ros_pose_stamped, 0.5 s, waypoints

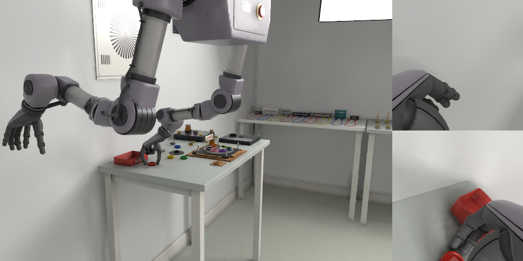R 492 -216 17, 0 0 -100, 90 43 0, 41, tips 15 19 125, 23 74 126, 5 75 125, -11 40 66, -27 38 59. L 511 317 190, 0 0 -100, -100 0 0, 96, tips 15 12 123, 26 -105 124, 5 -106 125, -16 -106 122, -40 -102 103. Base. Camera -478 850 434, 55 -81 -19, -83 -56 0
right_pose: {position: {x: 0.4916, y: -0.2158, z: 0.0173}, orientation: {x: -0.533, y: -0.846, z: 0.000, w: 0.001}}
right_gripper: {position: 0.0408}
right_thumb: {thumb_x: 0.0149, thumb_y: 0.0188, thumb_z: 0.1247}
right_index: {index_x: 0.0230, index_y: 0.0745, index_z: 0.1258}
right_middle: {middle_x: 0.0050, middle_y: 0.0748, middle_z: 0.1253}
right_ring: {ring_x: -0.0113, ring_y: 0.0402, ring_z: 0.0657}
right_little: {little_x: -0.0270, little_y: 0.0376, little_z: 0.0592}
left_pose: {position: {x: 0.5113, y: 0.3174, z: 0.1900}, orientation: {x: -0.707, y: 0.707, z: 0.000, w: 0.000}}
left_gripper: {position: 0.0960}
left_thumb: {thumb_x: 0.0150, thumb_y: 0.0120, thumb_z: 0.1231}
left_index: {index_x: 0.0259, index_y: -0.1054, index_z: 0.1244}
left_middle: {middle_x: 0.0050, middle_y: -0.1062, middle_z: 0.1253}
left_ring: {ring_x: -0.0161, ring_y: -0.1063, ring_z: 0.1217}
left_little: {little_x: -0.0397, little_y: -0.1020, little_z: 0.1032}
base: {forward: 0.0000, left: 0.0000, turn_left: 0.000}

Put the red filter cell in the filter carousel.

right_pose: {position: {x: 0.4920, y: -0.2159, z: 0.0171}, orientation: {x: -0.534, y: -0.846, z: 0.000, w: 0.001}}
right_gripper: {position: 0.0288}
right_thumb: {thumb_x: 0.0149, thumb_y: 0.0238, thumb_z: 0.1247}
right_index: {index_x: 0.0218, index_y: 0.0663, index_z: 0.1258}
right_middle: {middle_x: 0.0050, middle_y: 0.0688, middle_z: 0.1253}
right_ring: {ring_x: -0.0116, ring_y: 0.0405, ring_z: 0.0644}
right_little: {little_x: -0.0274, little_y: 0.0378, little_z: 0.0589}
left_pose: {position: {x: 0.5107, y: 0.3169, z: 0.1898}, orientation: {x: -0.707, y: 0.707, z: 0.000, w: 0.000}}
base: {forward: -0.0001, left: -0.0004, turn_left: 0.000}
